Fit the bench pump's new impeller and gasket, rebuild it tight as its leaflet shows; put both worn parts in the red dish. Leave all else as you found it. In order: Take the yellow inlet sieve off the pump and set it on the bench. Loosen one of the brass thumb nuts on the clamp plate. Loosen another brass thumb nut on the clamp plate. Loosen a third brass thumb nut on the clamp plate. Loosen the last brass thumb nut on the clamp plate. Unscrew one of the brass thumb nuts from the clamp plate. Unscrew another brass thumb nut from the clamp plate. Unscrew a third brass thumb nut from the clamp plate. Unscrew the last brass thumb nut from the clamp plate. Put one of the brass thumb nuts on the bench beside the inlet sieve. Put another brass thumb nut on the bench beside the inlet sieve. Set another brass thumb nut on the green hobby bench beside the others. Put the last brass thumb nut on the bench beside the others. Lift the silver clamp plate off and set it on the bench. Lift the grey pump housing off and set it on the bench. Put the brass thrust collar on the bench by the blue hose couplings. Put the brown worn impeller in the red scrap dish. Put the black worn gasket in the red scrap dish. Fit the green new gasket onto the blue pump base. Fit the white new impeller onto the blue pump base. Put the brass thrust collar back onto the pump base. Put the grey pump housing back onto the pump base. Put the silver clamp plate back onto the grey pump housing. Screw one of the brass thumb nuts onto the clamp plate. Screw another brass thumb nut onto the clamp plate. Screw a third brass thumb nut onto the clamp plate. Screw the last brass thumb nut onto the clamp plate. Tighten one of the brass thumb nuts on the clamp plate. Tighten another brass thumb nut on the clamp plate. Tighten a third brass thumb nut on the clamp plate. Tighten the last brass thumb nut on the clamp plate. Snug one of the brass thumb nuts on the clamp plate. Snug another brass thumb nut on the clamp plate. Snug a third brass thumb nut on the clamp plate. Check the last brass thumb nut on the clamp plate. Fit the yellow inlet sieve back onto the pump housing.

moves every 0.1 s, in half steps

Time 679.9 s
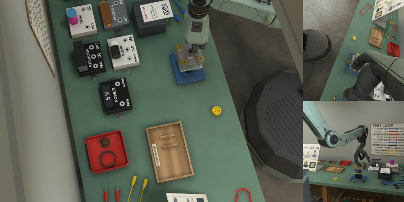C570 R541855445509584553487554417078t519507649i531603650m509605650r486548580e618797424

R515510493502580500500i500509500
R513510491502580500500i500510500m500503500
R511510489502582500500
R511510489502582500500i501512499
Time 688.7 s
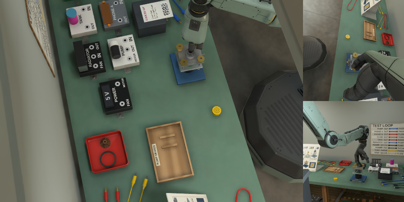C570 R543855444521584549467554422077t519507649i531602650m508604650r486548580e619798424

R513510489502580500500i501511500
R511510487502580500500i501512500m499504501
R509510485502582498500i501513499m499504500
R507510485502582498500i501514499
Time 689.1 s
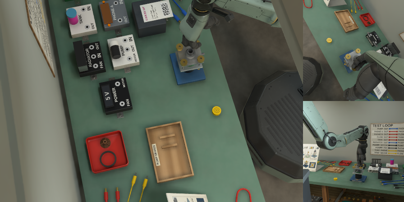C570 R546855441546584528429554455077t519507649i530602650m508605650r486548580e622800424

R503510484502580498500m500504500
R501510484502580498500i501515499m500504500
R499510484502580498500i502516498m500504500
R497510484500580498500
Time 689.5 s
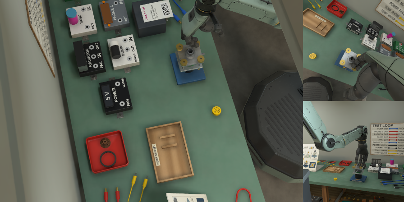C570 R547855436554584497416554504078t519507649i530603650m507606650r486548580e624801424

R495512484500580498500i502516498m501504500
R491512485500578498500i502516498
R489510487500578498500i502517498
R489510487500578498500
